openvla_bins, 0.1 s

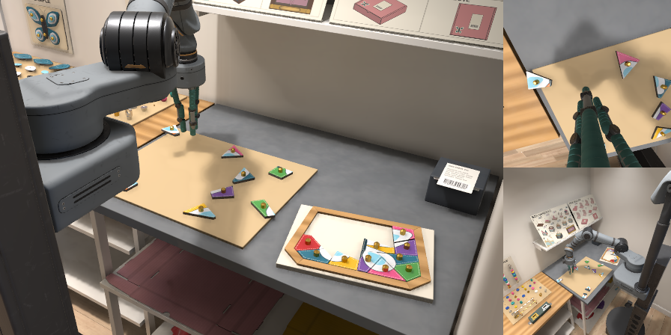R -170 -111 1354, 0 83 55, 100 4 -6, 24. Base. Camera 666, 1 -86 -50

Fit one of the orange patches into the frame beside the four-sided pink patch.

116 119 143 129 115 119 47 128 128 128
